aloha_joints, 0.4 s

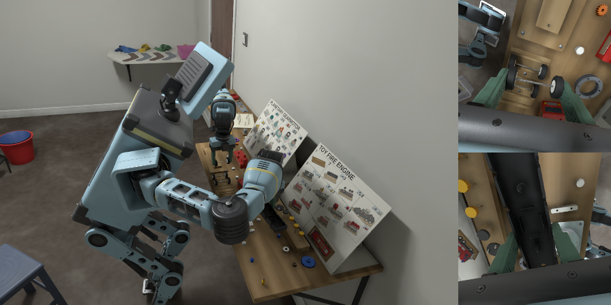R joints 131 49 -93 113 -83 91 -45, 477 -222 114, 0 0 -100, -95 -32 0, 47. L joints 133 40 -95 136 98 -86 21, 344 137 95, 0 0 -100, 96 27 0, 71. Torso joints 342. Base. Camera 231 -1075 871, 10 85 -51, 99 -10 4
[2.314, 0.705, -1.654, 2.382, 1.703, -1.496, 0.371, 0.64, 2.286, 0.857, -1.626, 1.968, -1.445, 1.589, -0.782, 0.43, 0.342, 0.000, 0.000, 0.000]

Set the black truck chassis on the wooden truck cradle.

[2.314, 0.705, -1.654, 2.382, 1.703, -1.496, 0.371, 0.56, 2.287, 0.858, -1.626, 1.968, -1.445, 1.589, -0.782, 0.35, 0.342, -0.002, 0.063, 0.082]
